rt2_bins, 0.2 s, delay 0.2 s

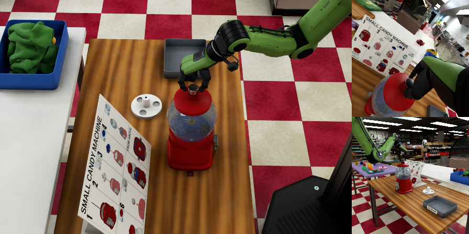R 514 -282 324, 0 0 -100, 88 -47 0, 20, tips 16 23 124, 16 72 126, 6 44 75, -10 40 66. Base. Camera 993 612 1406, -27 -58 -77, -91 42 1

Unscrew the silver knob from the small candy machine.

0 128 128 128 128 128 128 253 129 135 126 129 121 125 128 128 125 128 128 126 128 128 128
